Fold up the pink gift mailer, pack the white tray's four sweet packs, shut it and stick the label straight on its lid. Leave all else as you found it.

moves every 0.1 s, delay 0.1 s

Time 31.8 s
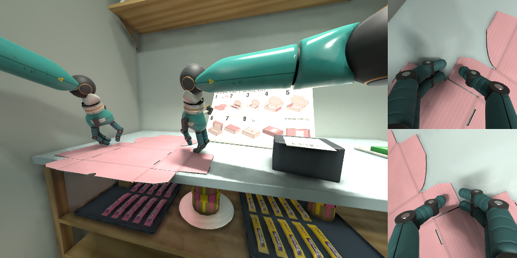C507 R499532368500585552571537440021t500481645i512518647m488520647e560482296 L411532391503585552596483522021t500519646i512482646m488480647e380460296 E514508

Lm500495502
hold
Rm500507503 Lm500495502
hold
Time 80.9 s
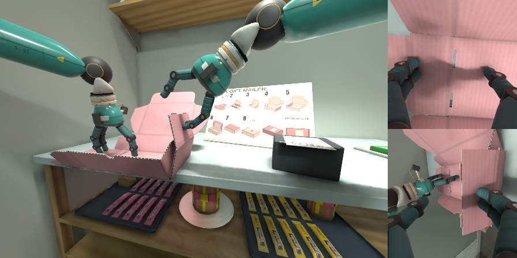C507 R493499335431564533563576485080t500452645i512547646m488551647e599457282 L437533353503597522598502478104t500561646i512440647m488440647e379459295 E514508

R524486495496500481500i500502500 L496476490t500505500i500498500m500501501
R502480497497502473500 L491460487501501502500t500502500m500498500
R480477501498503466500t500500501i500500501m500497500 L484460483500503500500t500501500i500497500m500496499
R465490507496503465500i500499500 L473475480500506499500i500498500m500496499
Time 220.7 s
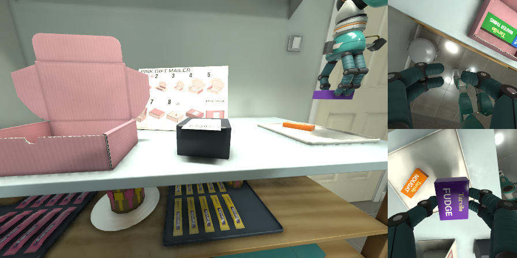C514 R599497353501600500481500402045t500470645i512531647m488531647e624456285 L396488276503598517588490546024t500521630i512480631m488480631e372437195 E472514

R447501486499497501500
R447501487500497501500
R447501486
R447501486500498501500
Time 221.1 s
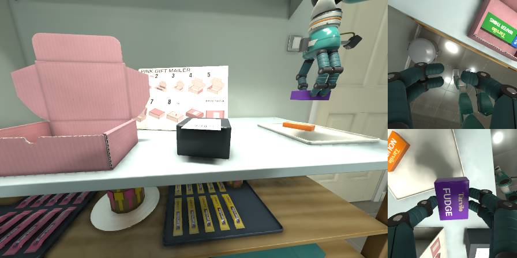C514 R576498347500600500485500401045t500470645i512531647m488531647e622454290 L396488276503598517588490546024t500521630i512480631m488480631e372437195 E472514

R447501486499497500500
R447501487499497500500
R446501487500497501500
R447501486500498501500
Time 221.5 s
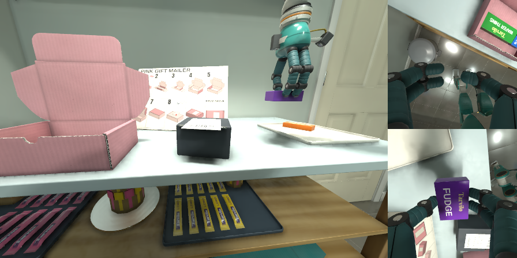C514 R553498341501600500489500401045t500470645i512531647m488531647e615449300 L396488276503598517588490546024t500521630i512480631m488480631e372437195 E472514

R447500486500498501500
R447501487500497501500e469484528
R447501487500497500500
R447500486500497500500
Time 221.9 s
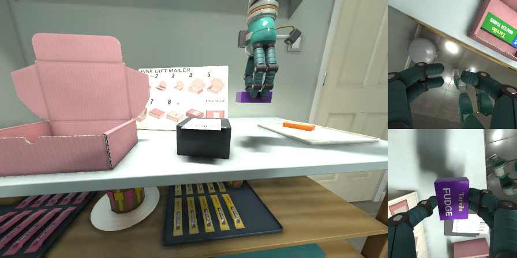C514 R530499335500600500493500400045t500470645i512531647m488531647e601442313 L396488276503599517588490546024t500521630i512480631m488480631e372437195 E472514

R447501486
R447501487500498501500
R448501486500497501500e453485519
R447501486500497501500e450486516
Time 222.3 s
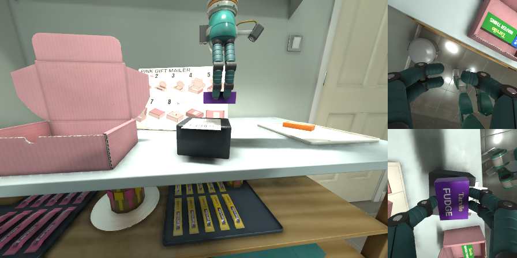C514 R510499330501600500496500400045t500470645i512531647m488531647e587437321 L396488276503599517588490546024t500521630i512480631m488480631e372437195 E472514

R447500487500497501500e448488513
R447501486e447492510
R447500486500498501500e447494507
R447501486500497501500e446497504
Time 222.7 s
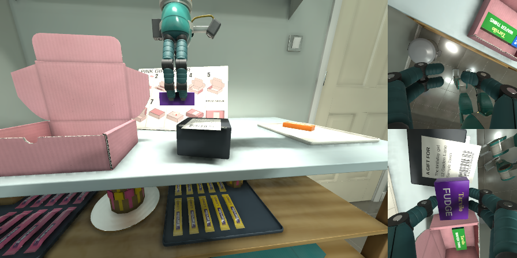C514 R485500324500600500500500400045t500470645i512531647m488531647e558431328 L395488276503599517588490546024t500521630i512480631m488480631e372437195 E472514

R447500486500497500500e446497500
R447501486500498500500e447500497
R447501487500497501500e448501493
R448501487500497501500
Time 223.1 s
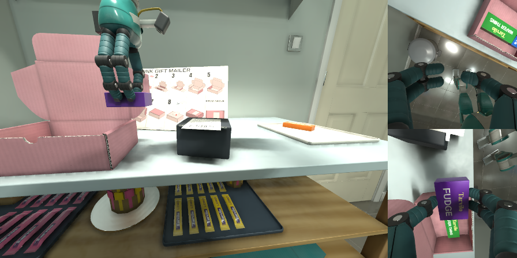C514 R462500318501600499504499400045t500470645i512531647m488531647e535431326 L395488276503599517588490546024t500521630i512480631m488480631e372437195 E472514

R448501486500498501500
R447501486500498501500
R449502487500497500500
R451502490
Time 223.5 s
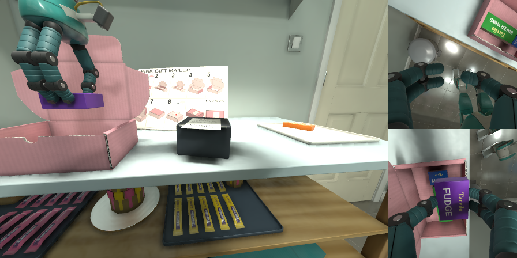C514 R439501312501600499508499400045t500470645i512531647m488531647e513435320 L396488276503599517588490546024t500521630i512480631m488480631e372437195 E472514

R458507497501498501500
R465512506
R472518515
R477522521
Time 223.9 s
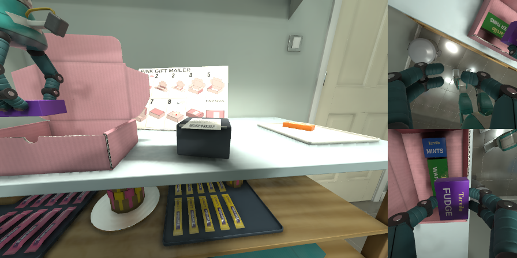C514 R423505314500600500510499400045t500470645i512531647m488531647e497443312 L395488276503598517588490546024t500521630i512480631m488480631e372437195 E472514

R484525520
R489526514
R494528508
R498527504
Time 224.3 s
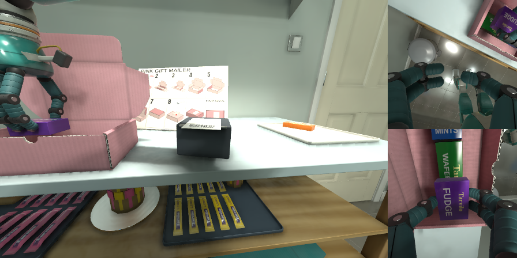C514 R418517320500600500510500400045t500470645i512531647m488531647e492452310 L396488276503598517588490546024t500521630i512480631m488480631e372437195 E472514

R500517502
hold
hold
hold
hold
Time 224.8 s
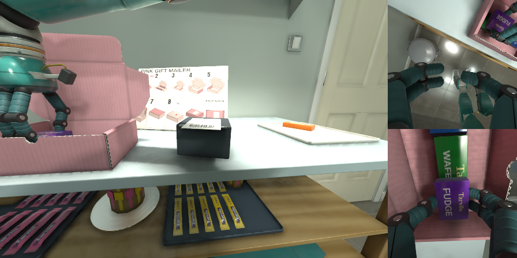C514 R418521321500600500510500400045t500470645i512531647m488531647e492454311 L395488276503598517588490546024t500521630i512480631m488480631e372437195 E472514

hold
R500501500
R500503500
R500505500
R500505500
R500505500
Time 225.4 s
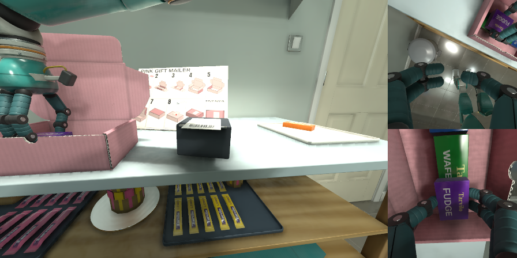C514 R418523321500600500510500400045t500470645i512531647m488531647e491455311 L395488276503598517588490546024t500521630i512480631m488480631e372437195 E472514

R500500500
hold
R500500500
hold
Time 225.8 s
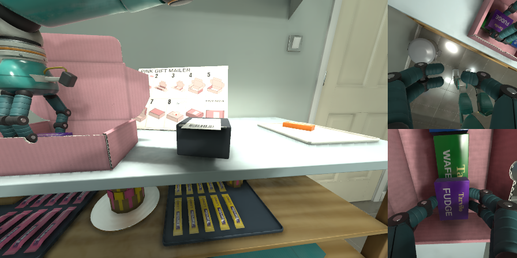C514 R418523321500600500510500400045t500470645i512531647m488531646e491455311 L395488276503598517588490546024t500521630i512480631m488480631e372437195 E472514

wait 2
Rt500511497i500491498m500491498
Rt500503500i500498500m500498500
Rt500499500i500501500m500501500
Rt500498500i500503500m500502500
Rt500498500m500502500
hold
Rt500496500i500503500m500504500
Rt500496500m500503500
Rt500496500
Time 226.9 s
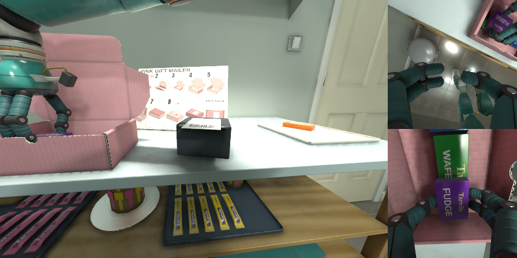C514 R418523321500600500510500400053t500465645i512535647m488535647e491455311 L395488276503598517588490546024t500521630i512480631m488480631e372437195 E472514

hold
hold
hold
R501483498
R503467495
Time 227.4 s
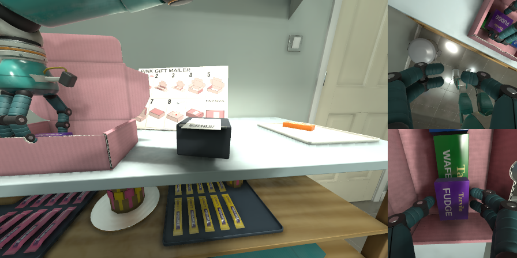C514 R418520321500600500510500400057t500462645i512536647m488536647e492454311 L395488276503598517588490546024t500521630i512480631m488480631e372437195 E472514

R511461487
R522466480t500499500i500501500m500501500
R531470481499498500500
R537476487499496500500
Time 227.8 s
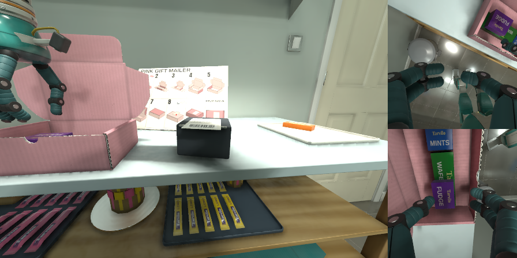C514 R426505314499600500511500401058t500462645i512537647m488537647e501441315 L395488276503598517588489546024t500521630i512480631m488480631e372437195 E472514

R543485499500491499500
R547493510500486499500i500501500m500501500
R550499518499483499500
R552501522499483499500
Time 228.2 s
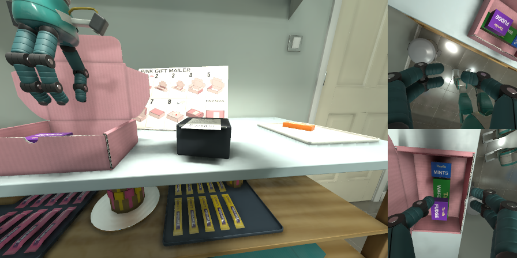C514 R446501316500600500529500404059t500462645i512537647m488537647e520436324 L395488276503598517588489546024t500521630i512480631m488480631e372437195 E472514

R552501523499483499500
R551501522499483499500t500499500e551501513
R551501522500483500500e551499508
R551501523500483500500
